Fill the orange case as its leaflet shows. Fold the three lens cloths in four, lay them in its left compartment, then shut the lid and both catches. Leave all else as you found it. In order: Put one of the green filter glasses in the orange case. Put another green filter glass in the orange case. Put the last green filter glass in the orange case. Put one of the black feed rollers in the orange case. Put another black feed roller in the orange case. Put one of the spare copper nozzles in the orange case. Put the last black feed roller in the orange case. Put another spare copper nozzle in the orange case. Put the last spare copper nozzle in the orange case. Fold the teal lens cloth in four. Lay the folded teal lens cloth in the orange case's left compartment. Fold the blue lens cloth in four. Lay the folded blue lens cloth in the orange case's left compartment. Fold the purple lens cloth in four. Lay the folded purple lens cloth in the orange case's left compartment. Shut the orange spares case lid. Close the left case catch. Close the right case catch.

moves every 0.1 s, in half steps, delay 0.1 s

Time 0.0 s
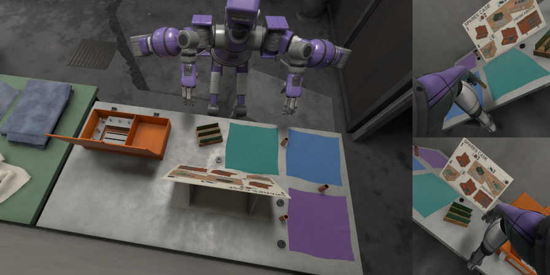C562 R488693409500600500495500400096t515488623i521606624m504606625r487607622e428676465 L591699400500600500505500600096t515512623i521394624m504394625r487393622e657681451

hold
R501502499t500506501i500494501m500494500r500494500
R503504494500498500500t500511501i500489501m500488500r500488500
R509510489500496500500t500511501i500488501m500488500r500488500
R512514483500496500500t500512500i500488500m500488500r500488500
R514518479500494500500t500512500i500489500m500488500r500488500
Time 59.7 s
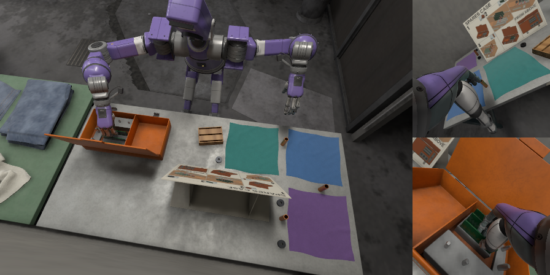C562 R396722376501600495505495400008t503534623i521557625m504557625r487557621e371693472 L593699400500600500505500600096t515512623i521394624m504394625r487393622e620690482

R500474500
R510460499
R523454498501500501500
R538458497503502500500
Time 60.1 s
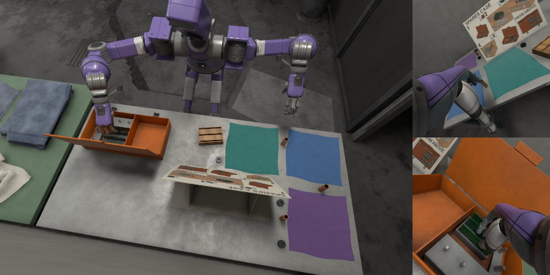C562 R397716376501600495505495400008t503534623i521557625m504557625r487557621e371692470 L593699400500600500505500600096t515512623i521394624m504394625r487393622e620690482

R552468498504504502500
R560472497504504502500
R564472495503504500500
R561474495504502499500
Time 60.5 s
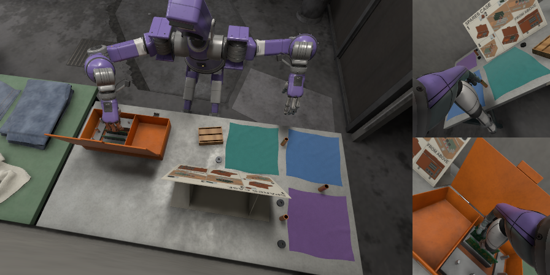C562 R408709375500600497503497400008t503534623i521557625m504557625r487557621e373691463 L593699400500600500505500600096t515512623i521394624m504394625r487393622e620690482

R558474495504502499500
R547480498503502500500
R534484499501502501500
R516492499
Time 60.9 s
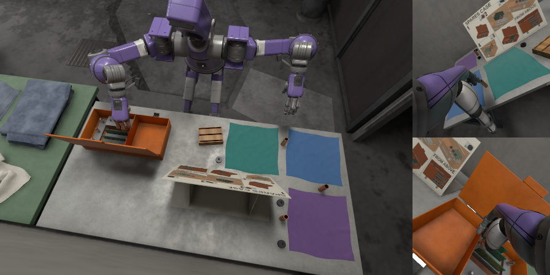C562 R419704375500600500501500400008t503534623i521557625m504557625r487557621e377689454 L593699400500600500505500600096t515512623i521394624m504394625r487393622e620690482

hold
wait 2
Rt501495501i501507502m500503501r501499500
Rt504482504i502523504m500515503r502490492
Rt508468503i502531503m501533503r503481473
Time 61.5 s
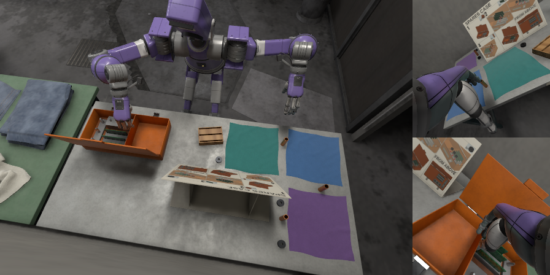C562 R421703375500600500501500400008t503534623i521557625m504557625r487557621e378688452 L593699400500600500505500600096t515512623i521394624m504394625r487393622e620690482

Rt508464500i502533499m502537501r502484457
Rt509474498i501523497m502532498r501493459
Rt505483497i501516496r500502473
Ri500510497m501510497r500502488
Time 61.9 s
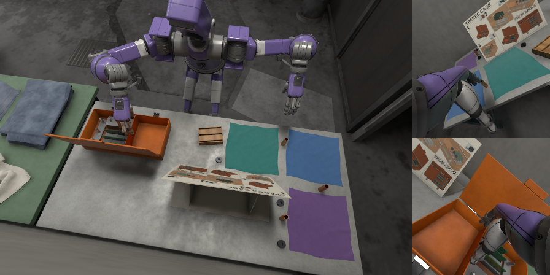C562 R420703375500600500501500400085t512496625i523596627m506596628r490538579e378688452 L593699400500600500505500600096t515512623i521394624m504394625r487393622e620690482

hold
Rr500500498
Rm500501500
R503500500t500507501i500497501m500496500
R511500498t500513501i500492501m500491500
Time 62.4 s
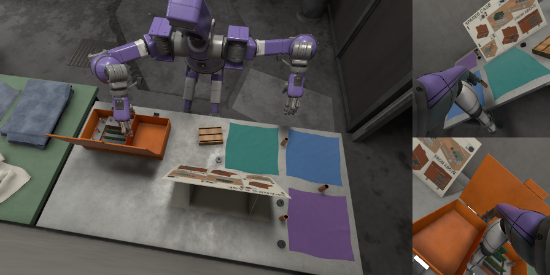C562 R420703375500600500501500400096t515488623i524606624m506606625r490540566e378688452 L593699400500600500505500600096t515512623i521394624m504394625r487393622e620690482

R524502497500498500500t500515501i500489501m500488500
R540502493500494500500t500513500i500488500m500487500e514494476
R556502489500492500500t500513500i500489500m500487500e518492470
R568502489500492500500t500514500i500489500m500488500
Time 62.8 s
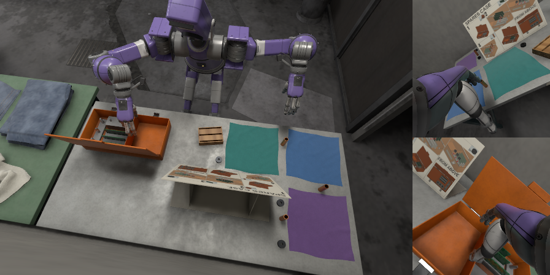C562 R425704374500600500503500400075t515503624i523594626m506594625r490540566e379688449 L593699400500600500505500600096t515512623i521394624m504394625r487393622e620690482

R576502487500490500500t500508500i500488500m500488500
R580504486500490500500t500505500i500489500m500490500
R580504486500490500500t500503500i500495500m500495500
R580504486501490499500i500496500m500497500
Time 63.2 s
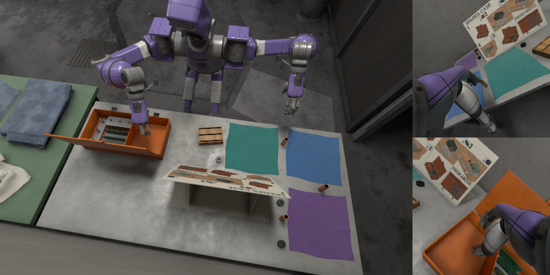C562 R440704371500600500509500400049t515515624i523579626m506579625r490540566e386687440 L593699400500600500505500600096t515512623i521394624m504394625r487393622e620690482

R577502486501490499500
R580502486500490500500t501509499i500494499m500494499r500501498
R583504486500490500500t500501500i500498500m500499500r500501500
R580504486499490499500i500501500r500500501
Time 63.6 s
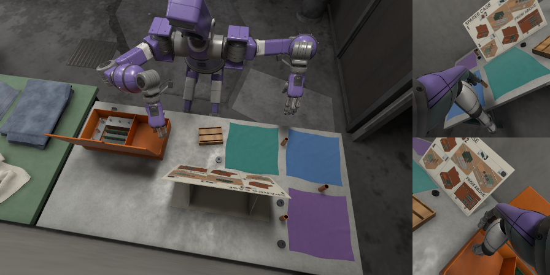C562 R458705368500600501517501401041t515519624i523575625m506575625r490540566e395686430 L593699400500600500505500600096t515512623i521394624m504394625r487393622e620690482

R578502488499490499500
R578502488500490500500i500501500
R580504486500490500500
R577506483499490499500
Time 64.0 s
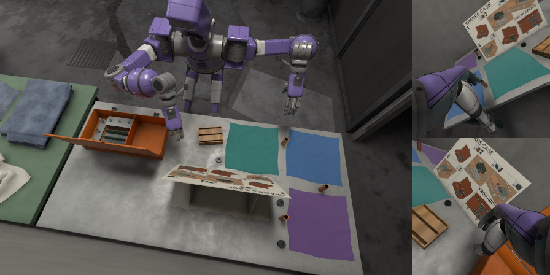C562 R475705366500600501524501403041t515519624i523575625m506575625r490540566e407685422 L593699400500600500505500600096t515512623i521394624m504394625r487393622e620690482

R576510479499490499500
R569516472500490500500
R568522467500488500500
R564526463499488499500
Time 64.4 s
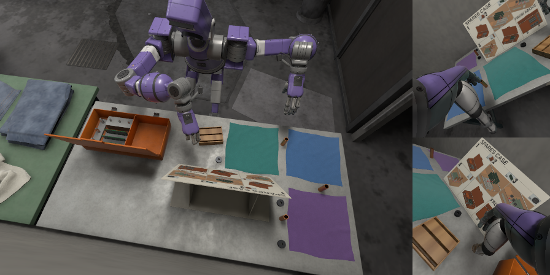C562 R489707362500600501530501405041t515519624i523575625m506575625r490540566e419684416 L593699400500600500505500600096t515512623i521394624m504394625r487393622e620690482

R562528461497490500500
R563528459497490500500
R564528460499488499500
R561532460499488499500
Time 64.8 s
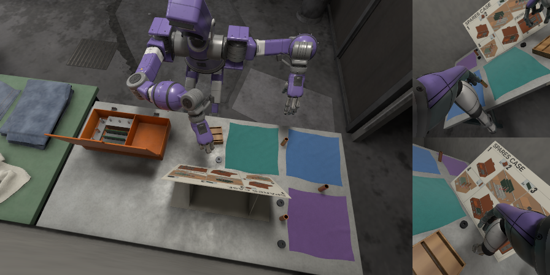C562 R504713353499600501539501408041t515519624i523575625m506575625r490540566e432686412 L593699400500600500505500600096t515512623i521394624m504394625r487393622e620690482

R555534463499490499500
R541540473499494499500e543506496
R525546485e518504499
R512540492e507504499
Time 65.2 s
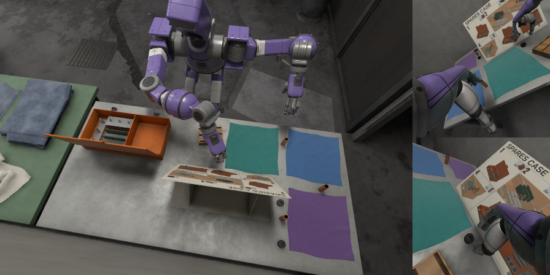C562 R516721346500600501545501411041t515519624i523575625m506575625r490540566e445688410 L593699400500600500505500600096t515512623i521394624m504394625r487393622e620690482

R506530495e504506499
R501516499e497502500
R500506500
hold
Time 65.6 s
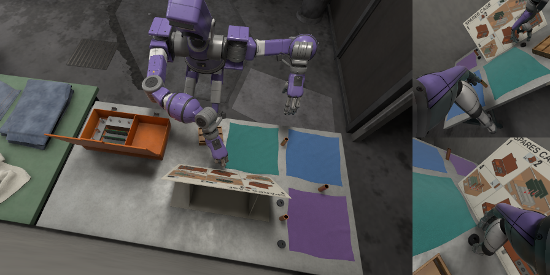C562 R517727344500600501545500411041t515519624i523575625m506575625r490540566e446688410 L593699400500600500505500600096t515512623i521394624m504394625r487393622e620690482

hold
hold
R500502500
R500504500
R500506500e501490499
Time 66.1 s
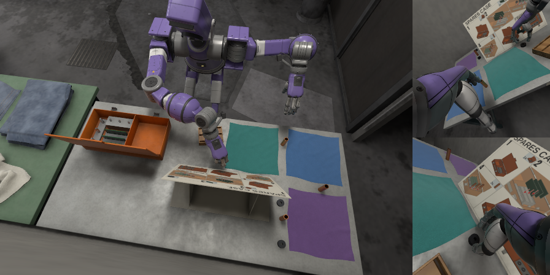C562 R517727344500600500545500411041t515519624i523575625m506575625r490540566e446688410 L593699400500600500505500600096t515512623i521394624m504394625r487393622e620690482

R500506500e500486500
R499508499e496492501
R499510501
R499512501
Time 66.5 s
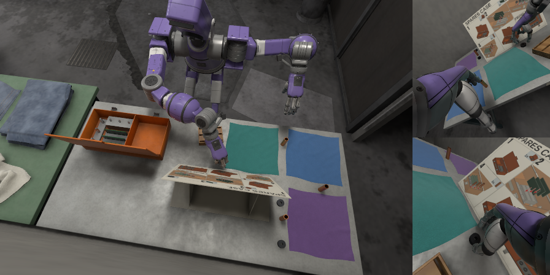C562 R517729344500600500545500411041t515519624i523575625m506575625r490540566e445687410 L593699400500600500505500600096t515512623i521394624m504394625r487393622e620690482

R500510500
R500512500
R500512500
R500512500
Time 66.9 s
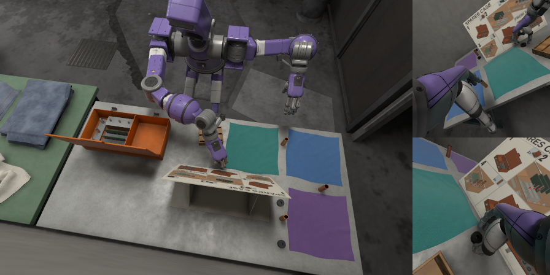C562 R517731345500600500545500411041t515519624i523575625m506575625r490540566e445688410 L593699400500600500505500600096t515512623i521394624m504394625r487393622e620690482

R500512500
R500512500
R500510500
R500508500
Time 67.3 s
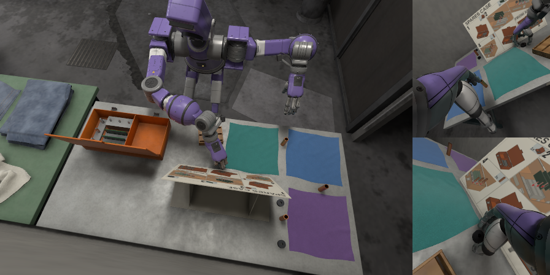C562 R517734344500600500545500411041t515519624i523575625m506575625r490540566e445689410 L593699400500600500505500600096t515512623i521394624m504394625r487393622e620690482

R500508500
hold
R500500500
hold
hold
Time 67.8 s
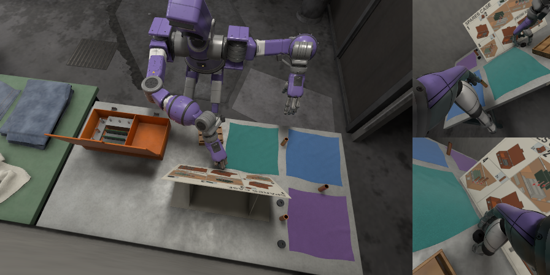C562 R517734344500600500545500411041t515519624i523575625m506575625r490540566e445690410 L593699400500600500505500600096t515512623i521394624m504394625r487393622e620690482

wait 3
Rt500506500i500495500m500495500
R500498500t500511500i500489500m500489500
Rt500512500i500488500m500488500
Rt500504499i500498499m500498499r500500499
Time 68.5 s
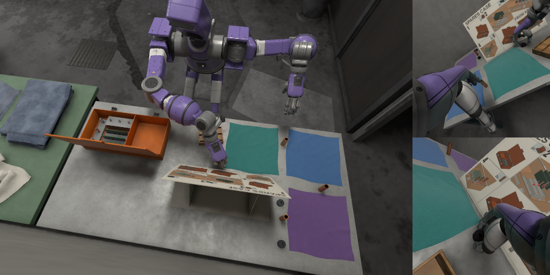C562 R517734344500600500545500411027t515526624i523568626m506568625r490540566e445689410 L593699400500600500505500600096t515512623i521394624m504394625r487393622e620690482

Rt501510497i499497498m500498498r500500497
Rt502518494i499493497m500495497
Ri499491498m500493498r500500497
Ri499490498m499492498r500500497
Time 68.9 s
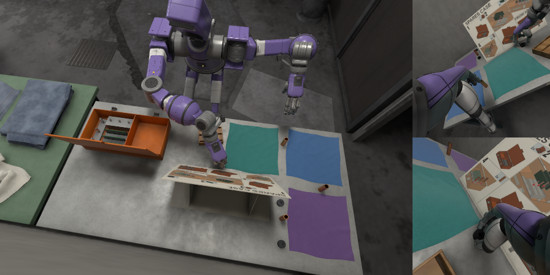C562 R517734344500600500545500411023t516529623i524568625m506567624r490540564e445689410 L593699400500600500505500600096t515512623i521394624m504394625r487393622e620690482

Rt501515496r500500497
Rr500500497
R500498500r500500497
R499486501
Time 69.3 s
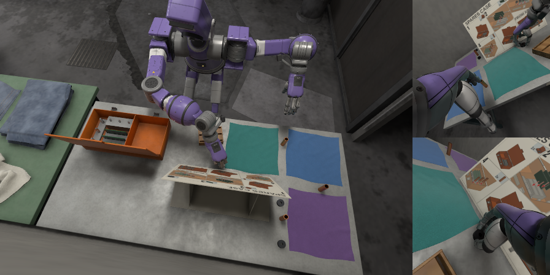C562 R517734344500600500545500411022t516529624i524567625m505566625r490540560e445689410 L593699400500600500505500600096t515512623i521394624m504394625r487393622e620690482

R497472503t501516495r500501497
R493456507
R484446509500502500500
R464446520500510500500r500501499
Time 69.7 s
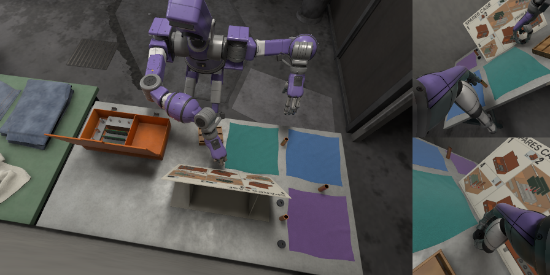C562 R516727345500600500545500411022t516529624i524567625m505566625r490541557e444687410 L593699400500600500505500600096t515512623i521394624m504394625r487393622e620690482

R445454532501518501500
R432458536501524501500
R429458538500526500500
R428460540500526500500
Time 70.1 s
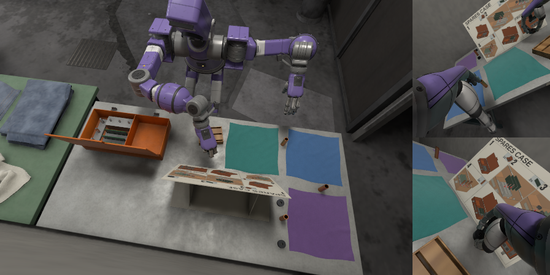C562 R504717352500600500532500405022t516529624i524567625m505566625r490542556e433680412 L593699400500600500505500600096t515512623i521394624m504394625r487393622e620690482

R429462538501524501500
R425464537501526501500
R425474537501526501500
R419484534501528501500
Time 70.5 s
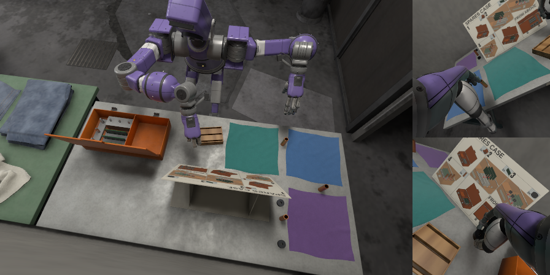C562 R489710360500600499514499401022t516529624i524567625m505566625r490542556e420675417 L593699400500600500505500600096t515512623i521394624m504394625r487393622e620690482

R417494533501528501500t500516495m501493497r500501500
R412498532503528500500
R412500532503528500500
R417500531501528501500
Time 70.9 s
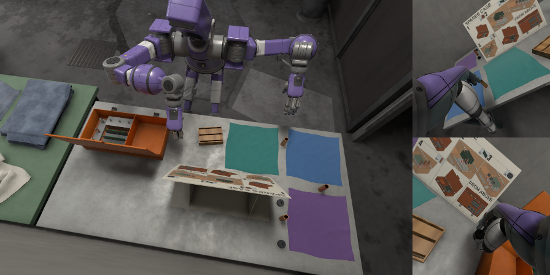C562 R471708367500600500494500400022t515529624i524567625m506566625r490543556e407674424 L593699400500600500505500600096t515512623i521394624m504394625r487393622e620690482

R415500532501530501500
R415500532500530500500
R415500529500528500500
R415500529501528501500
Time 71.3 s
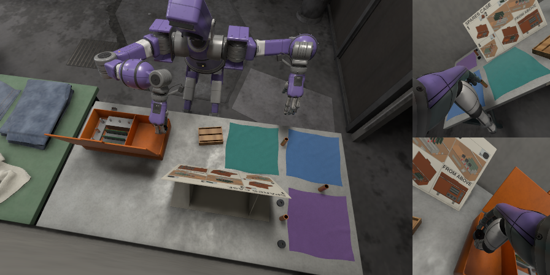C562 R453708374500600500473500404022t515529624i524567625m507566625r490543556e395674432 L593699400500600500505500600096t515512623i521394624m504394625r487393622e620690482

R417500531501528501500
R415500532501528501500
R412500532501528501500
R415498532500528500500e462504554
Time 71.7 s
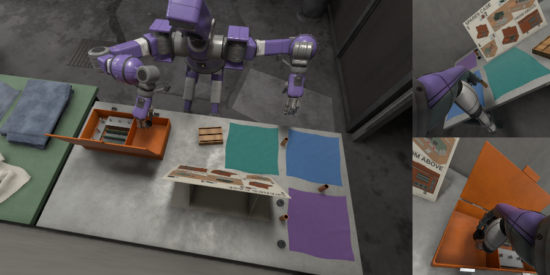C562 R435709380500600500454500411022t515529624i524567625m507566625r490543556e386676442 L593699400500600500505500600096t515512623i521394624m504394625r487393622e620690482

R417498531500528500500e465500557
R415500532501530501500
R421506529501528501500
R437518520500520500500
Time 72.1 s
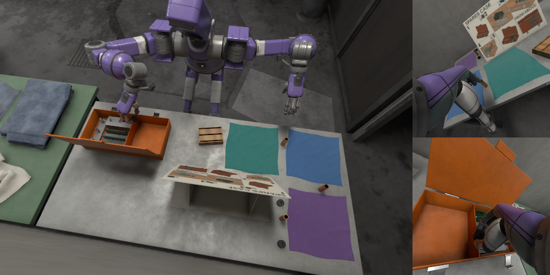C562 R417709387500600500436500423022t515529624i524567625m507566625r490543556e378677454 L593699400500600500505500600096t515512623i521394624m504394625r487393622e620690482

R459536511500510500500
R477538505
R487532501
R496518501
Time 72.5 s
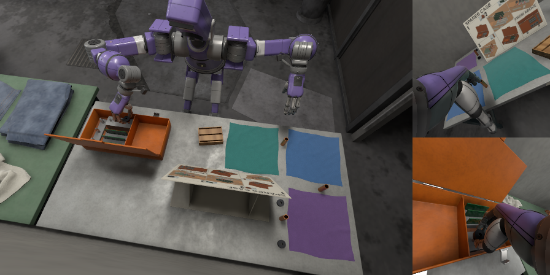C562 R409715389500600500431500428022t515529624i524567625m507566625r490543556e375681461 L593699400500600500505500600096t515512623i521394624m504394625r487393622e620690482

R499506501
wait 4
R500502500
R500504500t502516495i498490497
R500506500
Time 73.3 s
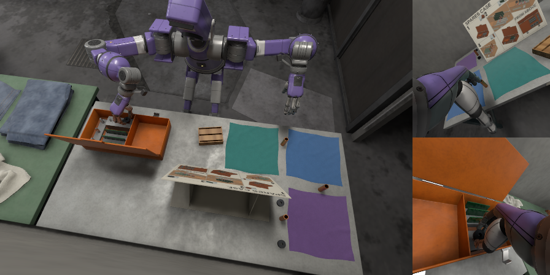C562 R409717389500600500431500427022t515529624i524567625m507566625r490543556e374682461 L593699400500600500505500600096t515512623i521394624m504394625r487393622e620690482

R499506499
R499508499
R500508500
R500510500
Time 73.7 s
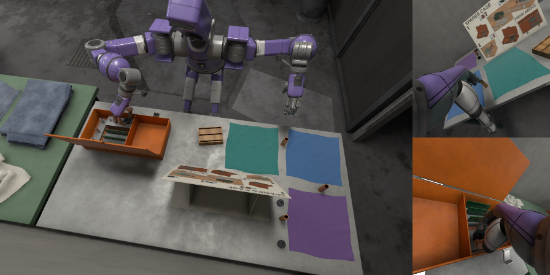C562 R409718389500600500431500428022t515529624i523567625m506566624r490543556e374682461 L593699400500600500505500600096t515512623i521394624m504394625r487393622e620690482

R500510500
R500510500
R500510500
R500508500
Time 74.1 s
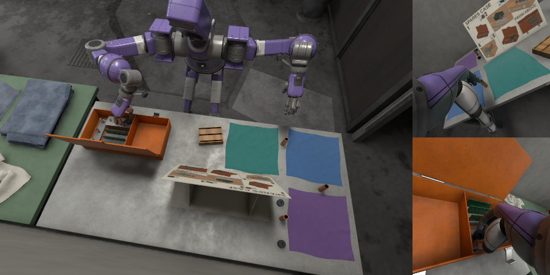C562 R409720389500600500431500427022t515529624i523566625m506566624r490543556e374683462 L593699400500600500505500600096t515512623i521394624m504394625r487393622e620690482

R500508500
R499510499
R499510499
R500508500
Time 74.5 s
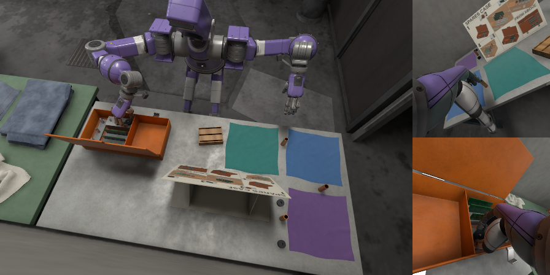C562 R409722389500600500431500428022t515529624i523566625m506566624r490543556e374684462 L593699400500600500505500600096t515512623i521394624m504394625r487393622e620690482

R500506500
R500506500
R500500500
hold
hold
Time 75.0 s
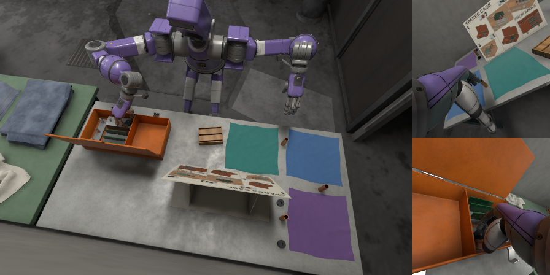C562 R409723389500600500431500428022t515529624i523566625m506565624r490543556e374684462 L593699400500600500505500600096t515512623i521394624m504394625r487393622e620690482

hold
hold
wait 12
Rt501515496i499492498m500494498
R499500499t500507498i500496499m500497499
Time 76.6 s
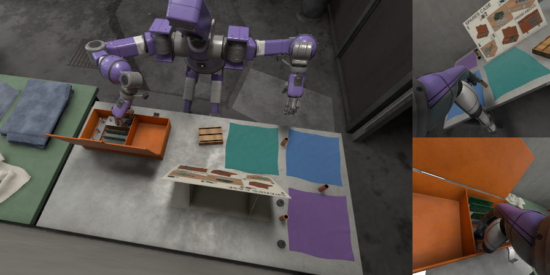C562 R409723389500600500431500427022t515529624i523566625m506565624r490543556e374684462 L593699400500600500505500600096t515512623i521394624m504394625r487393622e620690482

Rt500499500i500501500m500501500
Rt500499500
Rt500499500i500502500m500502500
Rt500499500i500502500m500502500
hold
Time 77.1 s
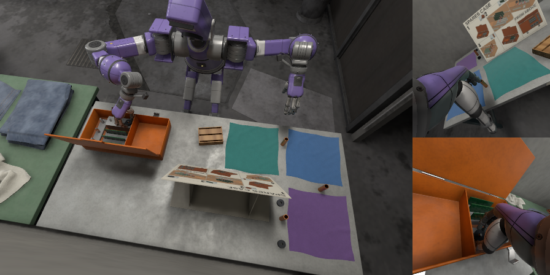C562 R409723389500600500431500428026t515526624i524568625m506567624r490543556e374684462 L593699400500600500505500600096t515512623i521394624m504394625r487393622e620690482

hold
hold
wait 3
R500490500
R500476500
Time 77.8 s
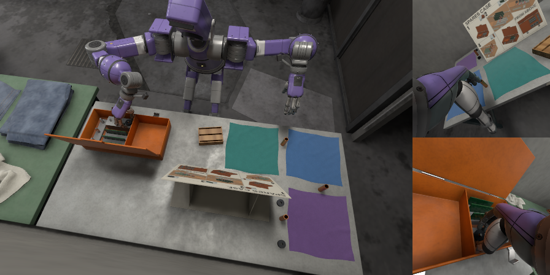C562 R409723389500600500431500428028t515525624i524569625m507568624r490543556e374684462 L593699400500600500505500600096t515512623i521394624m504394625r487393622e620690482

R503460500
R508450503500498500500t500499500m500501500r500499503
R521448505500488500500t500498500i500501500m500502500r500499505
R534456510501478501500r500499505
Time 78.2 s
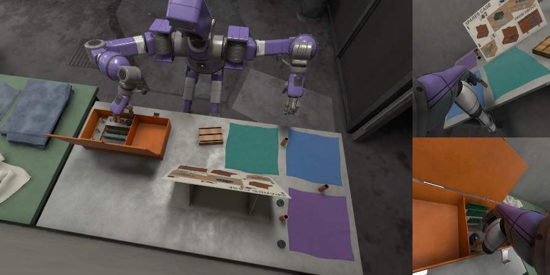C562 R410714389500600500432500426029t515525624i524569625m507569624r490542558e374682461 L593699400500600500505500600096t515512623i521394624m504394625r487393622e620690482

R543462512500474500500m500501501r500499505
R546464512501472499500m500501501r500499505
R546466512501472499500r500499504
R546466512500472500500
